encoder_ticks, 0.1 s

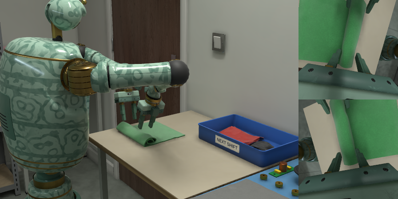R joints 102 31 -113 107 -98 62 -35, 430 -57 877, -10 32 -94, 99 0 -10, 43. L joints 93 37 -102 109 -108 72 -39, 428 81 876, -9 -32 -94, -100 -1 10, 46. Torso joints 295. Base. Camera -459 -1491 1491, 51 81 -28, 84 -54 -2
3211,2396,767,3265,931,2755,1647,43,3111,2473,887,3293,821,2863,1603,46,295,0,0,2048

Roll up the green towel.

3245,2417,718,3441,668,2694,1916,43,3119,2512,850,3468,591,2818,1810,46,295,0,0,2048
